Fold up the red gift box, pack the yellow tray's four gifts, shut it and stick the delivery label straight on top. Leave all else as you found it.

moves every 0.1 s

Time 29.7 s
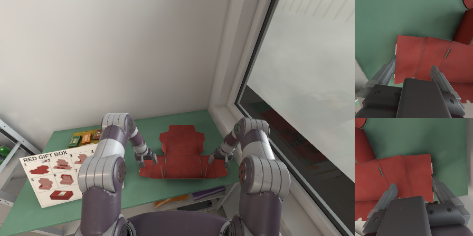C544 R562704365489599501599511500094e561586330 L452703365511599501599489500094e446584334

R487488498499500512500 L512487499499500489500
R487490498499500511500 L513489499499500489500
R489496498499500508500 L511495499499500492500
hold
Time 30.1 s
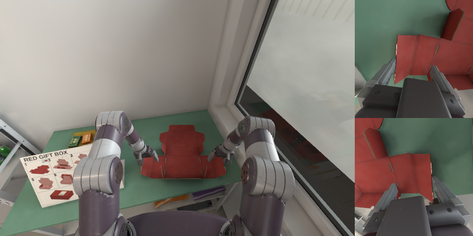C543 R559698365478597501597522500094e562583329 L455697365523597501597477500094e444581333

hold
hold
hold
R485501499499500509500 L515501500499500491500
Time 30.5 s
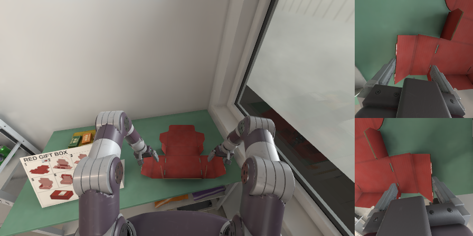C543 R559698365477597501597523500094e562583329 L455697365523597501597477500094e444580333

R477499499499500514500 L524499501499500487500
R471505499 L530505500499500488500
R470516499 L531516500
R475529499498499507500 L526529500
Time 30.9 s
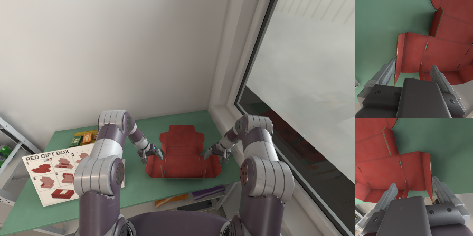C543 R553695367473596501596527500094e560581332 L464696367528596501596472500094e447579335

R503504507500500501500 L496503507499500500500
hold
hold
hold
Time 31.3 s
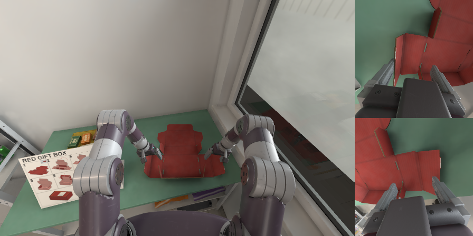C544 R553694366473596501596527500094e560581327 L461693366527596501596473501094e446578331

hold
hold
L500500501
hold
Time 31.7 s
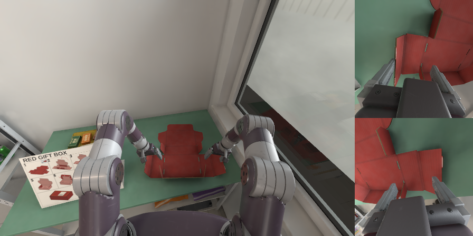C544 R553695366472596501596528500094e560581327 L460693366527596501596473501094e446578330

hold
R514501500499499502500
R527505503499498503500
R523514503499498504500
